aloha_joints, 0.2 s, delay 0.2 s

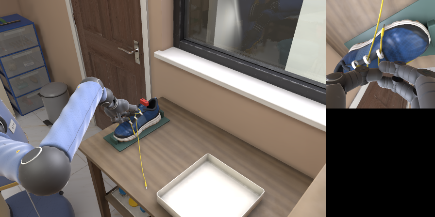R joints 137 59 -120 134 -51 4 -1, 663 -188 121, 44 40 -80, -89 28 -35, 0, tips 0 -8 158, 15 6 160, -15 5 159. Torso joints 399. Base. Camera 374 -1256 961, 33 74 -59, 91 -42 -2
[2.387, 1.038, -2.090, 2.335, -0.895, 0.078, -0.011, 0.00, 0.000, -0.008, 0.158, 0.015, 0.006, 0.160, -0.015, 0.005, 0.159, 0.399, 0.000, 0.000, 0.000]

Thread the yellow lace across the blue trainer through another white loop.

[2.387, 1.038, -2.090, 2.335, -0.895, 0.078, -0.010, 0.09, 0.000, -0.018, 0.159, 0.015, 0.018, 0.160, -0.015, 0.017, 0.160, 0.400, 0.000, 0.000, 0.000]
